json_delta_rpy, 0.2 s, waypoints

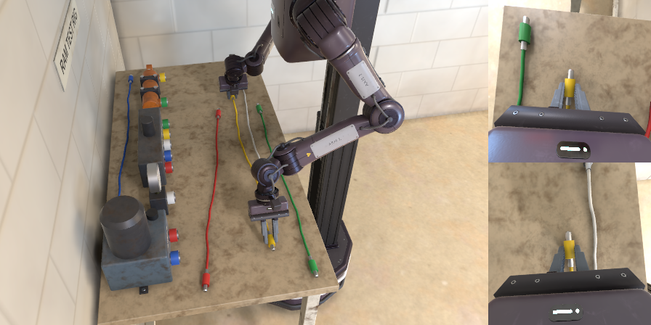R 236 -303 26, 0 -42 -91, -100 0 1, 18. L 231 445 26, -1 42 -91, 100 1 -1, 18. Base. Camera 429 1240 1088, -11 -72 -68, -99 16 -1

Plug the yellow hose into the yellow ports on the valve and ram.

{"right": {"position": {"x": 0.6, "y": 5.3, "z": 27.7}, "rotation": {"roll": 0.0, "pitch": -0.1, "yaw": 0.0}, "grip": 0.00}, "left": {"position": {"x": -0.2, "y": -5.7, "z": 27.5}, "rotation": {"roll": 0.1, "pitch": 0.0, "yaw": 0.0}, "grip": 0.00}, "base": {"forward": 0.1, "left": -0.2, "turn_left": 0.0}}
